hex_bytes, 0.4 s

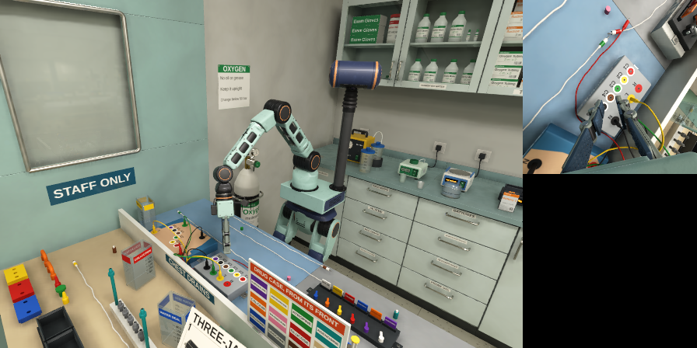R -111 660 926, 8 94 -34, 20 -35 -92, 28. Base. Camera 1621, 1 36 93, 100 -3 0

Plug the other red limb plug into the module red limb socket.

A5C9B38D87CC9F0B12CC8800800800
